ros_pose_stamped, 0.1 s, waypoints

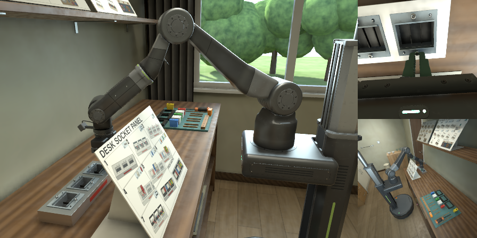R 660 160 63, 0 0 -100, 0 -100 0, 8. Base. Camera 213 969 541, 20 -93 -32, -98 -21 0
pose: {position: {x: 0.6601, y: 0.1604, z: 0.0631}, orientation: {x: 1.000, y: 0.000, z: -0.001, w: 0.000}}
gripper: {position: 0.0078}
base: {forward: 0.0000, left: 0.0000, turn_left: 0.000}

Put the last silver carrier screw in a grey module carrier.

pose: {position: {x: 0.6600, y: 0.1607, z: 0.0582}, orientation: {x: 1.000, y: -0.003, z: -0.002, w: 0.003}}
gripper: {position: 0.0057}
base: {forward: -0.0002, left: 0.0004, turn_left: 0.000}
